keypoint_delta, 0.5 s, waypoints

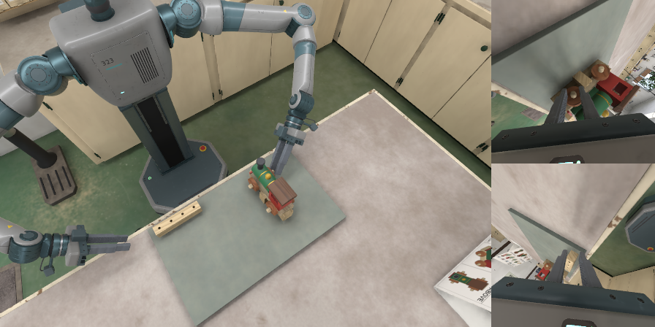R -424 933 200, 75 64 17, -52 41 75, 30. L 86 938 466, -36 57 -74, 45 -59 -67, 30. Base. Camera 1008, -2 88 47, 100 3 0

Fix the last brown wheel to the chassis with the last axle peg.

R500500501500500499500500499 L583472522512484483489514518 B500500500
